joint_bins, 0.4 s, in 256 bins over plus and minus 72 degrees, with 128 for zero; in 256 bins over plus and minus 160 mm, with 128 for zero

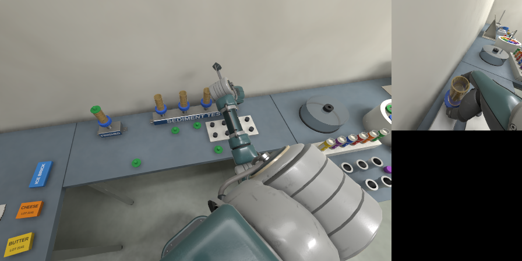R joints 7 19 23 95 -22 -84 95, 459 -532 97, 40 -15 -90, -37 -93 -1, 46, tips 16 12 125, 24 73 126, 7 74 126, -10 40 59, -21 40 54. Torso joints 762. Base. Head -38 58. Camera 107 -47 709, 42 -33 -85, -62 -78 0

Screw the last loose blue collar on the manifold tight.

145 122 127 112 106 110 153 84 128 128 128 128 128 128 128 128 128 128 129 126 128 129 126 128 128 128 128 128 128
